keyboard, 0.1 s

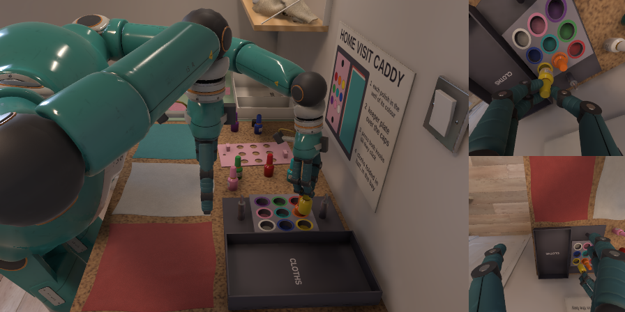R -37 360 522, 0 100 0, -7 0 100, 126, tips 0 -75 146, 12 74 147, -12 74 147. L 186 503 695, 12 99 -8, 57 0 82, 8, tips 0 13 145, 12 -14 147, -12 -10 147. Base. Camera 1411, 1 52 85, 100 -3 0

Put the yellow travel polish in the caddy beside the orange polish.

L> d1 f8 s1 x8
